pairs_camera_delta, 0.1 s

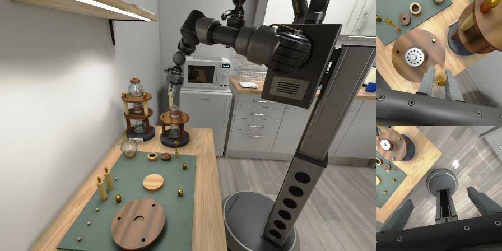R 239 -431 899, -3 88 47, 61 -35 71, 110. L -104 -188 1013, -26 93 27, -65 -38 66, 22. Base. Camera 1361, 3 -88 -47

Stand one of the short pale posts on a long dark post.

R: position x=+0 y=+0 z=-1 rotation rx=+0.0 ry=+0.0 rz=+0.1 | L: position x=+41 y=+4 z=+9 rotation rx=+0.1 ry=+0.0 rz=-0.4 grip=-10 | base forward=+0 left=+0 turn_left=+0.0
